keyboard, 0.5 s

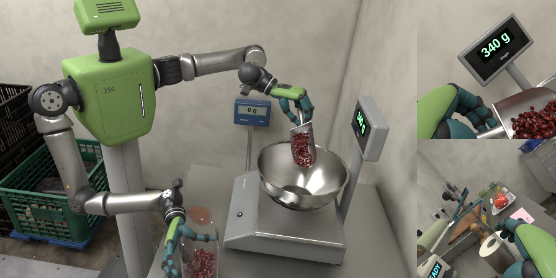R -26 696 547, 77 17 -61, -61 -7 -79, 96, tips 14 -32 111, 21 127 111, 4 123 114, -12 123 111, -30 123 86. L 288 473 869, 45 86 -25, -75 51 42, 9, tips 15 -33 124, 24 -60 125, 6 -54 126, -10 -43 56, -22 -42 51. Camera 775, 0 53 85, 100 0 0

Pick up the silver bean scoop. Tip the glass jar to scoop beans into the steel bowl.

R> a69 r21 w54 k1 q3 l2 x1 little 1 -3 4 L> a1 r3 s11 k1 e11 l25 x9
